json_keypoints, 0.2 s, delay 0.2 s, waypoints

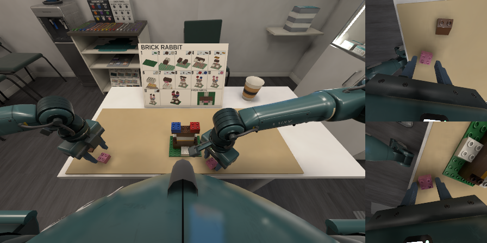R 307 -107 767, 0 0 -100, 81 58 0, 46. L 329 301 786, 0 0 -100, 96 -28 0, 46. Base. Head 0 49. Camera 107 0 1215, 66 0 -75, 0 -100 0
{"right": {"points": [307.2, -106.9, 886.8, 280.4, -125.9, 766.8, 333.7, -87.7, 766.8]}, "left": {"points": [328.4, 300.5, 906.4, 360.0, 291.3, 786.4, 297.1, 309.7, 786.3]}, "base": [0.0, 0.0, 0.000], "head": [0.001, 0.855]}

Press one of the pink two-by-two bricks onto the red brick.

{"right": {"points": [307.1, -107.0, 880.8, 280.6, -126.2, 760.8, 333.5, -87.4, 760.9]}, "left": {"points": [328.5, 300.5, 906.3, 360.4, 291.8, 786.4, 297.2, 309.4, 786.3]}, "base": [-0.4, 0.2, 0.000], "head": [-0.015, 0.855]}
